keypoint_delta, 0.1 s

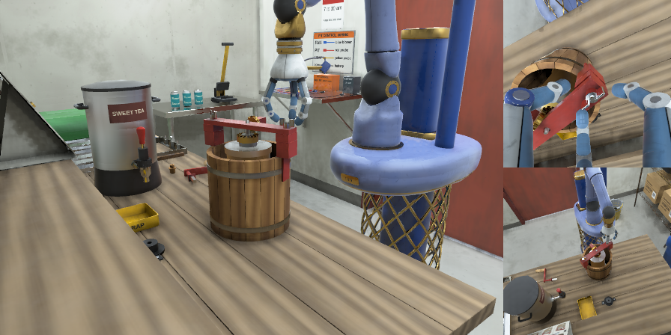R 88 173 929, 0 100 -1, -33 -1 -94, 53, tips 0 -33 146, 29 29 146, -29 8 144. Base. Camera 1266, -1 31 95, 100 2 0

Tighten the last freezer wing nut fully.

R501489500496500496504500503t500500500i499490500m499500499 B500500500
